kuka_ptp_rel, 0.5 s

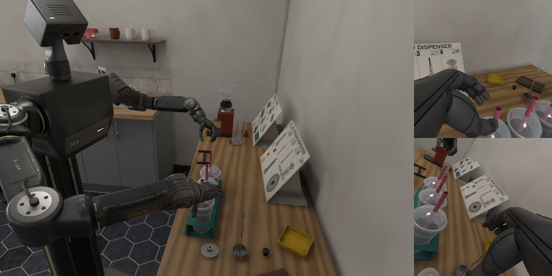R joints 68 32 -79 84 101 -41 -31, 555 6 265, 0 28 -96, 34 90 27, 81, tips 13 -12 103, 18 87 105, 3 91 105, -11 91 102, -23 88 86. L joints -38 54 39 111 102 -49 9, 404 397 285, 17 -69 -70, -98 -18 -5, 30, tips 13 -18 105, 20 -61 105, 5 -61 106, -9 -34 55, -18 -33 50. Torso joints 928. Base. Camera 786 -600 808, -32 84 -43, 93 37 2

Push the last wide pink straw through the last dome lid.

R: PTP_REL {A1 0.00, A2 0.02, A3 -0.01, A4 0.05, A5 -0.02, A6 0.02, A7 0.04}
L: PTP_REL {A1 -0.42, A2 -0.47, A3 1.02, A4 0.34, A5 0.09, A6 -0.72, A7 -0.01}
